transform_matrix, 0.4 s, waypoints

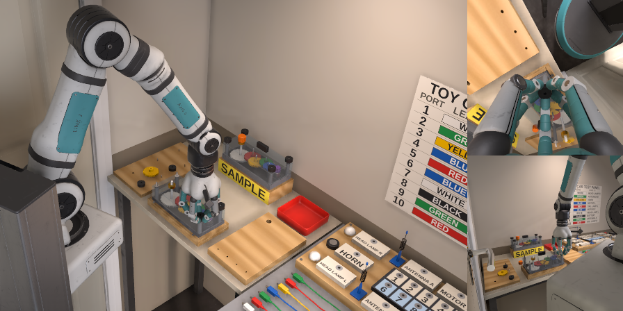R 401 -184 894, 0 0 -100, 24 97 0, 19, tips 0 -18 146, 16 -6 146, 10 14 146, -10 14 146, -16 -6 146. Base. Camera -640 -737 1928, 75 34 -58, 45 -89 7
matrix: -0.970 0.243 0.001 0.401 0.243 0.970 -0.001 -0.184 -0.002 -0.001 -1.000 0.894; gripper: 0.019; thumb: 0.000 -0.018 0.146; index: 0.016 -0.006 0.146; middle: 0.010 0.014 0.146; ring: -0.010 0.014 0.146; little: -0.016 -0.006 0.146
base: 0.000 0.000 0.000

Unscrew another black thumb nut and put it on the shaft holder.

matrix: -0.835 -0.551 0.000 0.401 -0.551 0.835 0.000 -0.184 0.000 0.000 -1.000 0.894; gripper: 0.004; thumb: 0.000 -0.009 0.141; index: 0.003 -0.001 0.138; middle: 0.004 0.003 0.139; ring: -0.003 0.001 0.138; little: -0.002 0.001 0.137
